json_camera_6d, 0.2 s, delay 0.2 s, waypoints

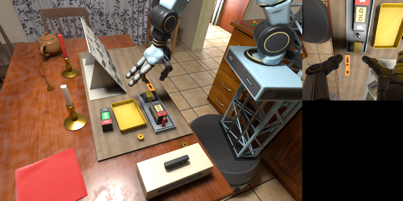R 16 -107 852, -11 70 70, -93 18 -32, 57, tips 0 -41 176, 30 125 157, 0 39 178, -30 122 159. Camera 648, 7 -73 -68
{"arm": {"position": [0.016, -0.107, 0.852], "rotation": [0.349, 0.690, -0.635, -0.931, 0.179, -0.318], "gripper": 0.057, "thumb": [0.000, -0.041, 0.176], "index": [0.030, 0.125, 0.157], "middle": [0.000, 0.039, 0.178], "ring": [-0.030, 0.122, 0.159]}}

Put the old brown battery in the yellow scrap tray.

{"arm": {"position": [0.029, -0.075, 0.800], "rotation": [0.338, 0.764, -0.550, -0.931, 0.187, -0.313], "gripper": 0.058, "thumb": [0.000, -0.042, 0.176], "index": [0.030, 0.125, 0.157], "middle": [0.000, 0.039, 0.178], "ring": [-0.030, 0.126, 0.156]}}
